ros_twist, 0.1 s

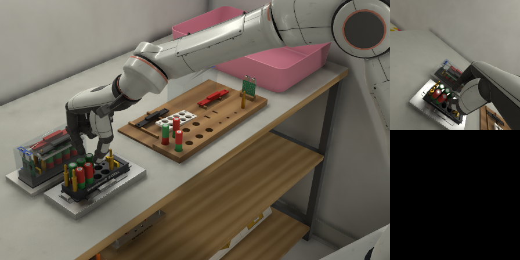R 640 406 878, 6 6 -100, 92 38 8, 12, tips 21 43 177, 22 91 178, 9 62 101, -14 57 91, -31 56 82. Camera -343 787 1604, 70 -47 -54, -54 -84 4

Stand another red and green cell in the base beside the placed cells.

twist: {linear: {x: 0.019, y: -0.081, z: 0.140}, angular: {x: -0.04, y: 0.01, z: -0.13}}
gripper: {position: 0.012}
thumb: {thumb_x: 0.000, thumb_y: 0.000, thumb_z: 0.000}
index: {index_x: 0.000, index_y: 0.000, index_z: 0.000}
middle: {middle_x: 0.002, middle_y: -0.001, middle_z: 0.015}
ring: {ring_x: 0.000, ring_y: 0.000, ring_z: 0.000}
little: {little_x: 0.003, little_y: -0.003, little_z: 0.010}
